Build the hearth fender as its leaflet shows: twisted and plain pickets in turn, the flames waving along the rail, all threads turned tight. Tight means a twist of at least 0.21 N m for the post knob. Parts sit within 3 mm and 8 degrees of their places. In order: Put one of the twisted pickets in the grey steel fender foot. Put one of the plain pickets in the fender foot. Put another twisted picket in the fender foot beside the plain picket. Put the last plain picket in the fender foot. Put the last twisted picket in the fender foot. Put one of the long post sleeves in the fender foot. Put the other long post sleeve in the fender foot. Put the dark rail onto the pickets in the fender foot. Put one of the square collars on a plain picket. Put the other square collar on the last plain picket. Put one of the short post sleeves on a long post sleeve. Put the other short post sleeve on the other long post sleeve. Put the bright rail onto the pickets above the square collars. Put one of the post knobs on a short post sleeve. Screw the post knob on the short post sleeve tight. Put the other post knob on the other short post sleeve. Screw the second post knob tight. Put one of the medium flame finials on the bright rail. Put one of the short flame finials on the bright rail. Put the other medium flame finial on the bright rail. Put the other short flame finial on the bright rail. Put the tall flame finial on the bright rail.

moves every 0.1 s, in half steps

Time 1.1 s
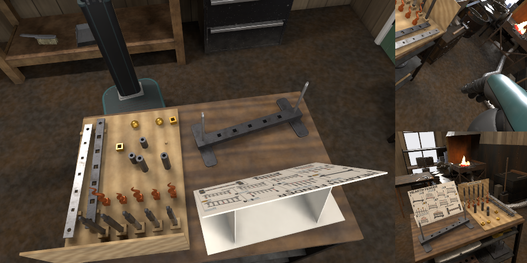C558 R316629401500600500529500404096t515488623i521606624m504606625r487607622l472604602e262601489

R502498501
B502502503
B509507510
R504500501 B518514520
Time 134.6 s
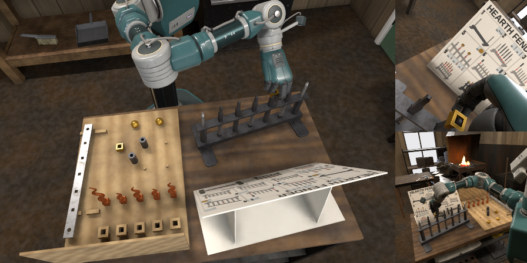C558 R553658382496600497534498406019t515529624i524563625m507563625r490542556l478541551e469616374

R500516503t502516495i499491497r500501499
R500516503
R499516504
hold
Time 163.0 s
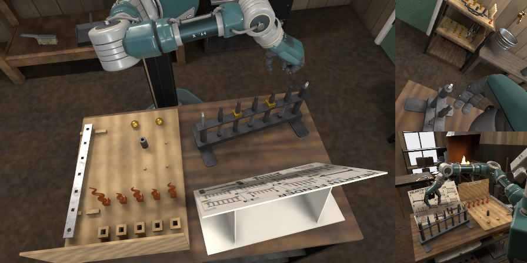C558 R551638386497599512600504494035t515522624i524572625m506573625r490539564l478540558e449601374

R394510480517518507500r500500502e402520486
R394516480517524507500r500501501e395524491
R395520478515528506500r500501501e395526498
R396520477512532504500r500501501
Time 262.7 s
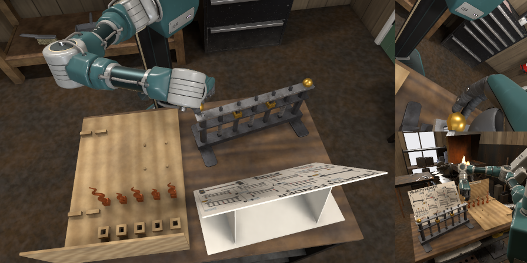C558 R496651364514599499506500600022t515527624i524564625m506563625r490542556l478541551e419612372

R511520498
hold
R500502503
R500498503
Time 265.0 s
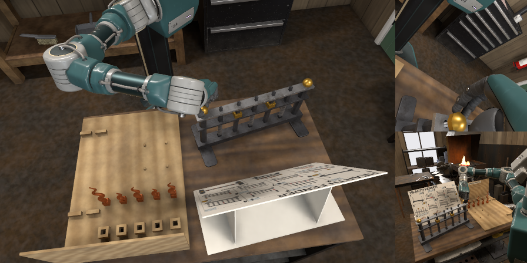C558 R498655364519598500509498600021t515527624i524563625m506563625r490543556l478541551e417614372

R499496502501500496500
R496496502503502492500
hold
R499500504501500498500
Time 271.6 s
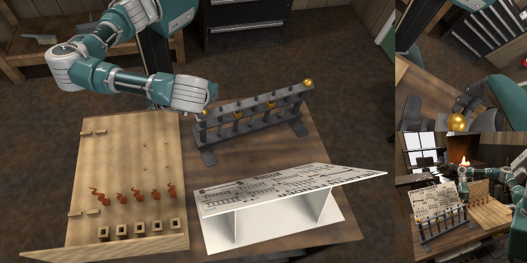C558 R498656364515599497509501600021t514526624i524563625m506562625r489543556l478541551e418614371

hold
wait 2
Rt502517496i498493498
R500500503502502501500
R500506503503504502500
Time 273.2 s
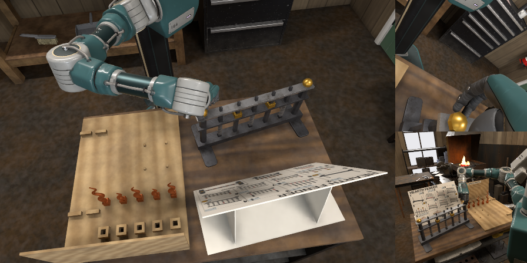C558 R498657364513599499510500599029t515523624i523567625m505565625r489543556l478541551e419614371

Rt500498500i500505500r500499503l501498505
Rt501500500m501505500r500498507l500499504
Rt500501500l500499503
Rr500500504l500500502
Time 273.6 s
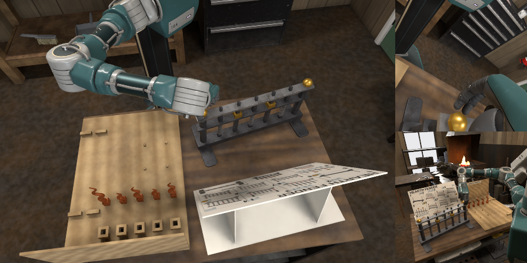C558 R498657364513599498510500599035t515522624i523571625m506572625r490541563l478540556e419614371

Rr500500502
R500498503500502503500r500500502l501500502
R502498501502502511500e520484500
R504498501502500518500l501500502
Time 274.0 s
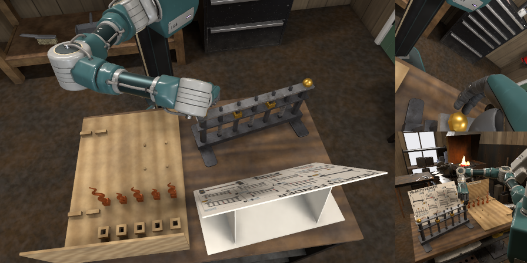C558 R498657364508600499511500599035t515522624i523571625m506572625r490541565l478539558e421613371

R506496502500500520500r500499501
R503498502499500514500
R499498502l500500501
hold
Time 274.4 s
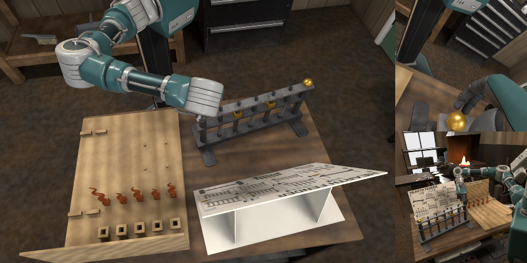C558 R498657363499600499511501599035t515522624i523571625m506572625r490540566l479539559e426610371

hold
hold
R500498503499498502500
R500498503499494502500
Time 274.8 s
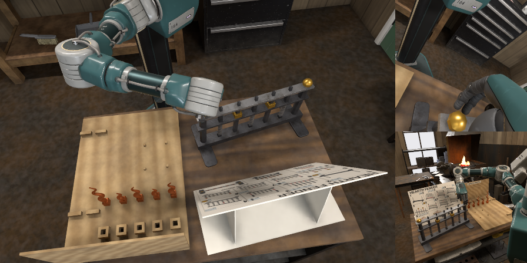C558 R498657363499600499510501600035t515522624i523571625m506572625r490540566l478539559e426610371

R500500503500472500500
R500500503500450500500
R502500504500440500500
R502498504500442500500e543494499
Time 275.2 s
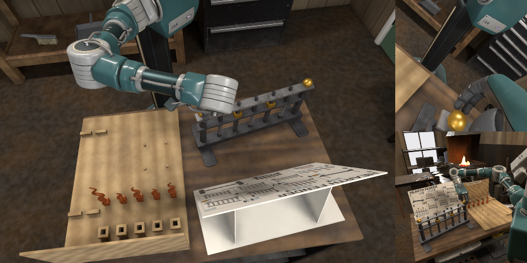C558 R498657363499600499475501597035t515522624i523571625m506572625r490540566l478539559e433610370

R499498504500462500500
R498498503499486502500
hold
hold
R500498503500500500500t500502500i500497500m500498500
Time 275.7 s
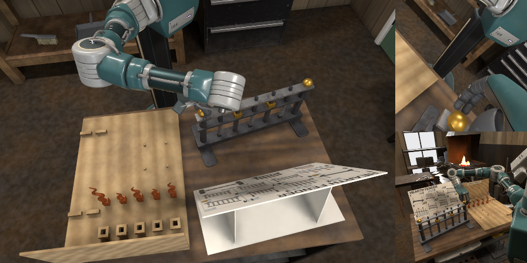C558 R498657363499600499464500593035t515522624i523571625m506572625r490540566l478539559e436609370

Rt500505500i500495500m500496500
hold
Rt500504500i500495500m500496500
Rt500501500i500495500m500496500
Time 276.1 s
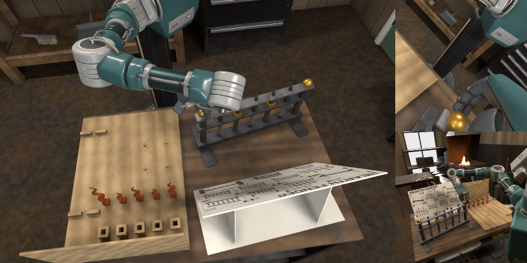C558 R498656363499600499464500593026t515526624i523566625m506568625r490540566l478539559e436609370

Rt500499500i500495500m500496500
Ri500500499m500496500
Ri500501499m500495500
Rt501505499i500496499m500499499
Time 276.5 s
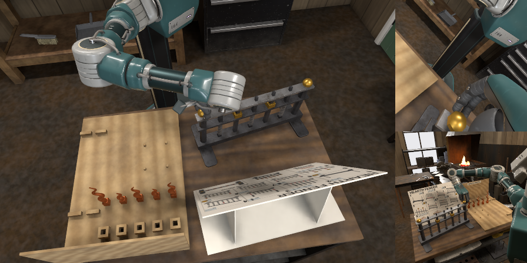C558 R498656364499600499464500593025t515525624i524566625m507564626r490540566l478539559e436609370

Rt501511498i499492499m500496498r500501498l501500498
R500500503500508500500t501514497i499491499m499495498r500500497
R500500503500548500500t501512497l501500497
R500500503498592499500r500500497e433508504
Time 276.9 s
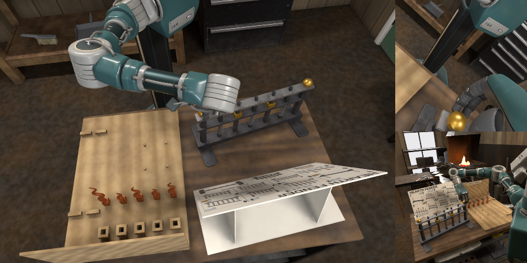C558 R498657363499600499487501599022t514527624i524564626m506564625r490540563l479540557e434610370

R499500502498614499500t502512497m500495498r500500497l501500498
R499500502500620500500t502514497i498491497l500500498e398514515
R500500503500620500500t503515496i498490497m500493497r500500497l500500498
R500500503498620499500t503516496l500500498
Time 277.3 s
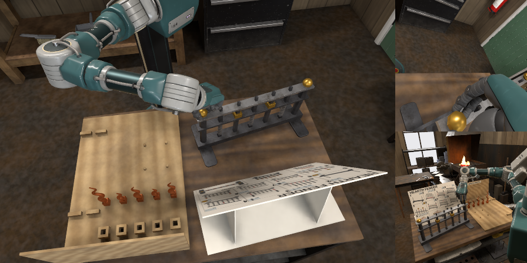C558 R498657363498600499566502575021t514527624i524564626m506563625r490540560l479540554e414613373

R499500502500616497500r500501497l500501498e405524532
R499500502500610497500r500501497l500501498
R500500503498604499500
R500500503500600500500
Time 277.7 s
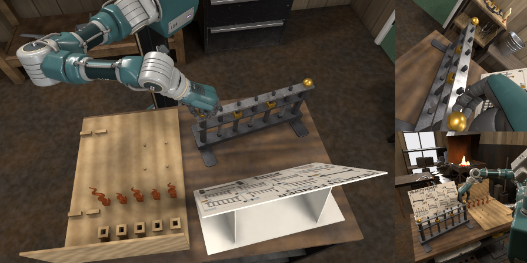C558 R498657363499600500600501505021t514527624i524564626m506563625r490541557l478541552e397617379

R500498503500596500500i499489497r500501499l500501499
R499498504498594499500
R499500504498592499500e507500497
R500498503500596500500m500494498r500502499e528492486
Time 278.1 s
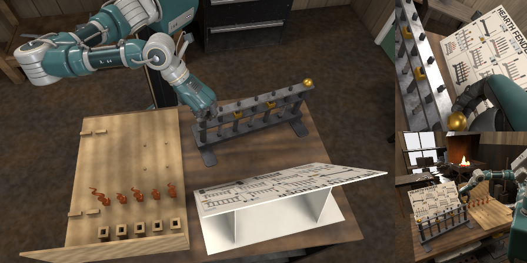C558 R498656363500600500581500441021t514527624i525563626m506563625r490541557l478542551e395618381

R500498503500600500500
R502500504499606502500
R502498504500614503500
R502500504500618503500e607426486
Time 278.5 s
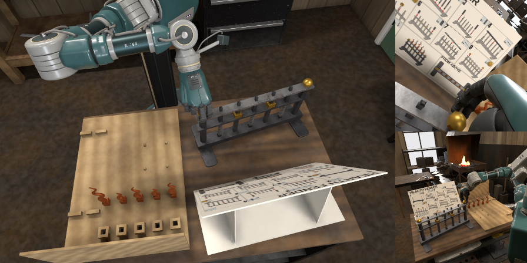C558 R498656363501600500515500401021t513527624i525563626m506563625r490543556l478542551e408609376

R502500504499620502500e611424497
R500498503499620502500
R500500503500620503500t505517495i497490496e604458503
R500500503502622501500e595458512
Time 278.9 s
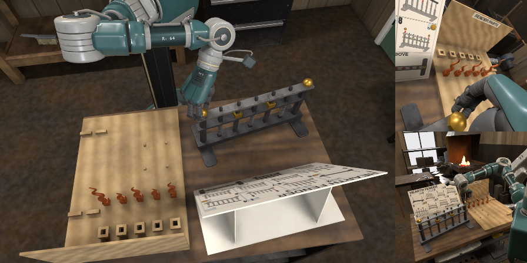C558 R498656363501600499435499424021t513527624i524563625m506563625r490543556l478542551e431597376

R502500504502622501500e585454522
R502498504502598501500
R502498504502552501500e531490508
R500498503502516501500
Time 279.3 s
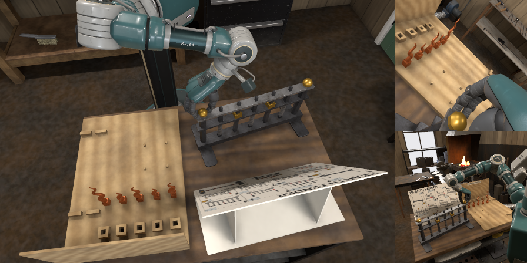C558 R498656363500600498404499471021t513527624i523564625m506564625r490543556l478542551e443591379

hold
hold
Rt503509498i499494498m500497499
R500498503500492500500t500501500i500499500m500499500
R500498503500452500500t500499500i500501500m500501500
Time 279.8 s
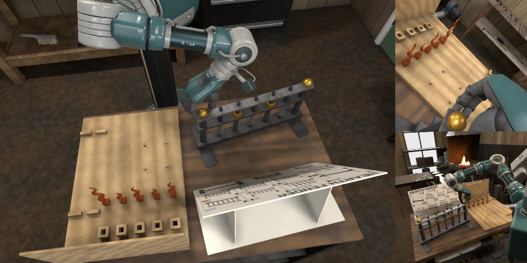C558 R498656363499600499405499469022t514527624i523564625m506564625r490543556l478542551e443590379

R500500503500408500500t500498500i500501500m500502500e448500500
R500500503500386500500t500498500i500502500m500502500
R500498503500382500500t500497500i500502500m500503500e409518496
R500498503500382500500t500496500i500505500m500506500r500499502l500499502
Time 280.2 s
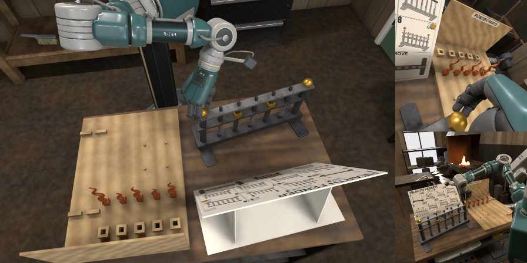C558 R498656363500600499452499412027t514524624i523567626m506567625r490543556l478542551e429592379

R499500504500382500500t501497500m500505500r500498506l500499503
R499500504500382500500t501499500r500499504
R500498503501384498500r500497504l501499505
R499498502501390498500r500498504
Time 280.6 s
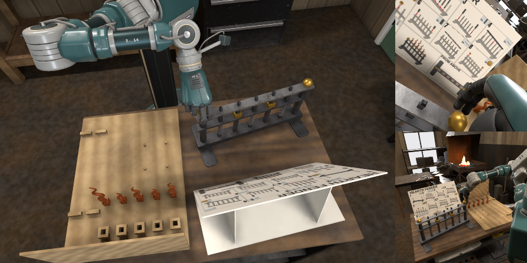C558 R498656363499600500535500406034t514522624i523571626m506571625r490541561l478540555e406606378

R499500502501394498500m501500500
R500500503498400499500l500500502
R500500503501404498500r500500502
R500500503501406498500r500501501
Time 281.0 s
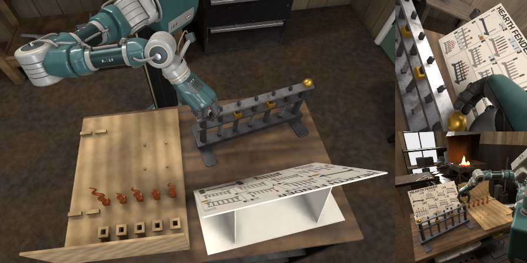C558 R498656363499600499589501454034t514522624i523571626m507571625r490539564l478540558e395619380

R500500500501406498500r500501501
R500500500503406500500r500501501l501499501
R500498503503402500500
R502498504500396500500e551480478
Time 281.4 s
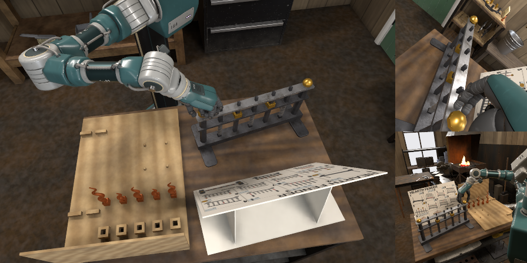C558 R498657363498600500598501522034t514522624i523571626m507571625r490540566l479539560e398620378

R500498503500390500500
R500500503500386500500
R500500503500382500500e597478472
R499500504500380500500
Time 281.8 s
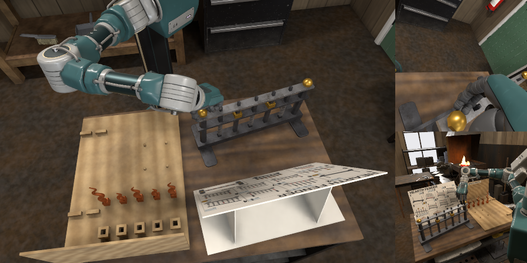C558 R498657363499600499550501586034t514522624i523571626m507571625r490540566l479539560e415615372

R501498506500382503500e606482483
R499500504500382503500
R500498503499406502500
R499500502499452502500e537494500
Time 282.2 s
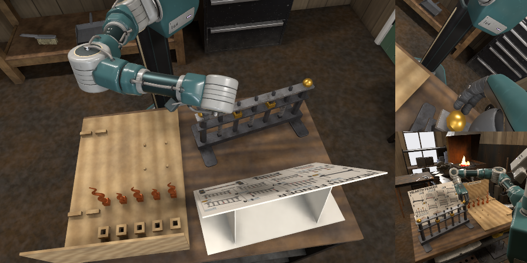C558 R498657364500600500473500596034t514522624i523571626m507571625r490540566l479539560e434613369

hold
hold
hold
Rt501505500i500494500m500495500
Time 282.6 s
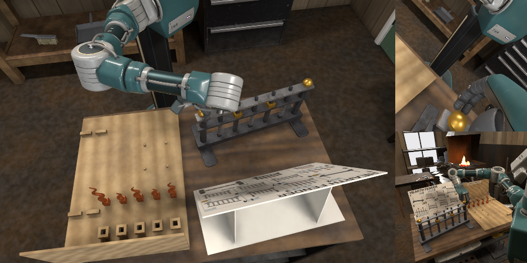C558 R498657363499600499468501595034t514522624i523571626m507571625r490540566l479539560e435612370

hold
Ri500494500m500494500
R499498504t500504500i500494500m500494500
Rt500499500i500499500m500494500
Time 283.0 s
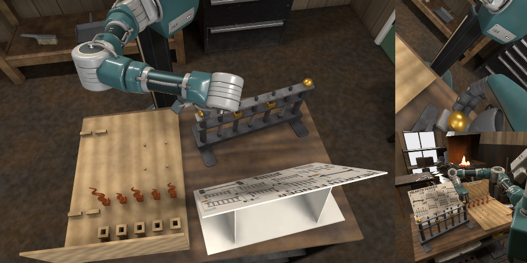C558 R498657363499600499468501595025t515526624i524566626m507566626r490540566l479539560e435612370

Rt500503499i500497499m500498499
Rt501510498i499495498m499497498r500500498l500501498
Rt501517495i499491497m499494496r500500497l500500497
R500498503500526500500t502518495m499493496
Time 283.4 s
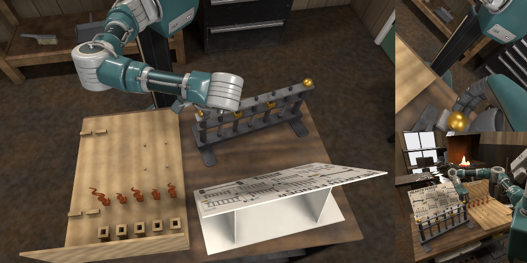C558 R498657363499600499469501595022t515527624i524564625m506564625r490540564l479539558e435612370

R500498503500572500500i499490497m500492497r500500497l501500497
R500498503500606500500r500500497e419510506
R499498502500616500500l501501498
R500498503498618499500r500500497l500500498
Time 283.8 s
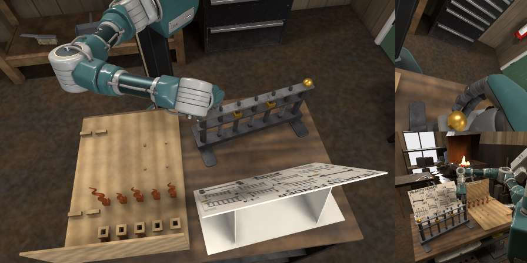C558 R498657363498600499542501591022t515528624i524564625m507564625r491540561l480540555e421614371

R500498503498620499500e397520527
R500498503498616499500r499500497l500500498
R500498503500612497500
R500498503500606497500e432522530
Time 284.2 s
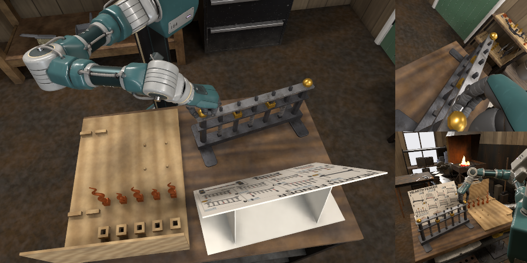C558 R498657363499600500596501529022t515527624i524564625m507564625r490540558l479540553e401619377

R500498503498600499500r500501499l500501499
R500498503500596500500
R500498503500596500500
R500498503500596500500r500501499l500501499e498484503
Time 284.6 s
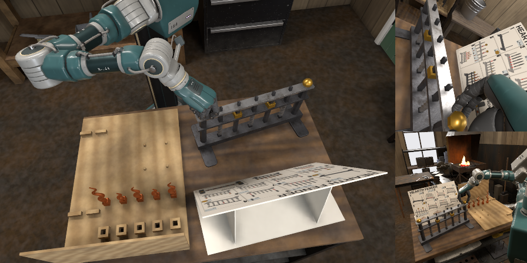C558 R498657363499600500592501461022t515527624i524564625m507564625r490541557l479541552e394620380

R500498503500598500500
R500498503500602500500e540478482
R500498503499608502500t503517495r500501499
R500498503499614502500
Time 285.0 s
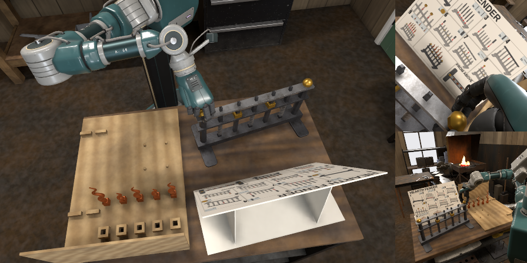C558 R498657363500600500540500409022t515527624i524563625m507564625r490542556l478542551e402614377

R500498503499618502500e599430483
R500498503499618502500e610430491
R499498502499620502500
R500500503500620503500e607446506
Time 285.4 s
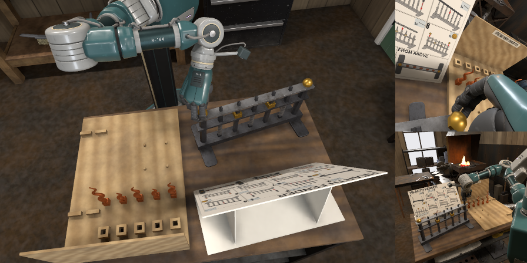C558 R498657363501600499457500410021t514527624i524563625m507564625r490542556l478542551e424601375

R500498503500620503500e597444516
R499498504500620503500e587448523
R499498504502610501500e568468519
R499498504502568501500
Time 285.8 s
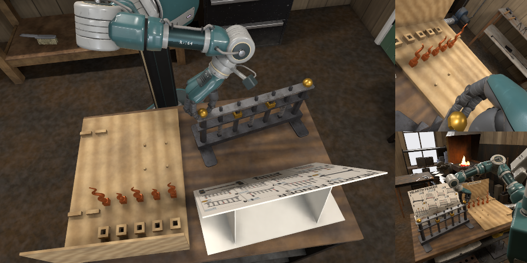C558 R498657363500600498405499467021t514527624i524563625m507564625r490542556l478542551e442591378

hold
Rt504515496i498493498m500494498r499501500
Rt504512497i498494498m500495498
R500498503t503509498i499496499m500496499r500501500
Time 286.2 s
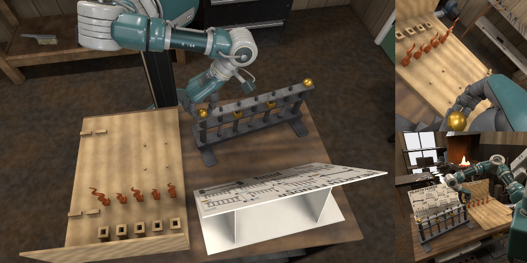C558 R498657363500600499404499471022t515527624i524564625m507564625r490543556l478542551e443591379

Rt500503500i500498500m500499500r501500500
R500498503500488500500t499500500i501500500m500501500
R499498502500446500500t499499500i500501500m500501500r500499500
R499500502500402500500t499498499i500502499m500502499e445502497
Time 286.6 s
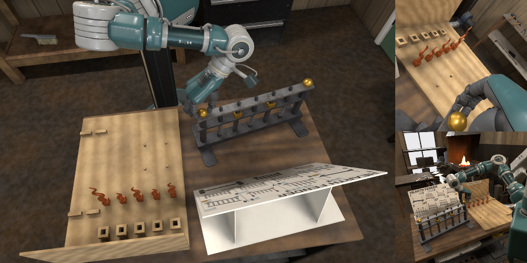C558 R498657363500600499415499447025t515525624i525565626m507566626r491542556l478542551e441591379

R498500503500382500500t499498500i500502500m500502500
R500498503500380500500t500496500i500504500m500505500e406520496
R500498503500380500500t500498500i500505500m500505500r500499502l500499501
R502498504500378500500r500500503l501498503
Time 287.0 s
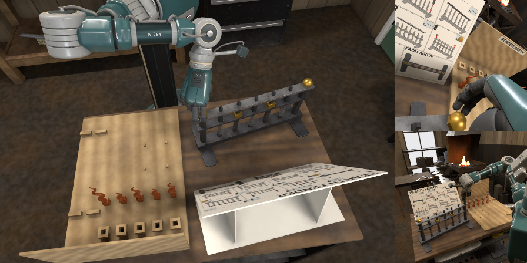C558 R498657363499600500487500401033t514522624i524570625m507571625r490541557l478541552e422595378

R500498503501380498500r500499504l501498505
R499498502500384497500i499501500r500499507l500500504
R499500502500390497500l500500502
R500500503500396500500l500500502
